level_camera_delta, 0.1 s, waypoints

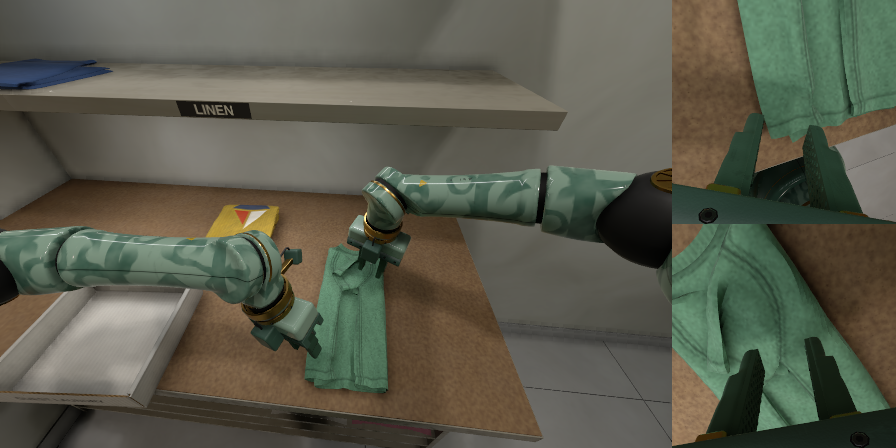R 77 447 378, -5 99 10, 87 10 -48, 31. L -53 445 206, 30 95 -3, 83 -27 -48, 31. Base. Head 6 40. Camera 516, 0 65 76, 100 0 0

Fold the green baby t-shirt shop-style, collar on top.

R519498488497509502503 L488500500505515501503 B500500500 E498500
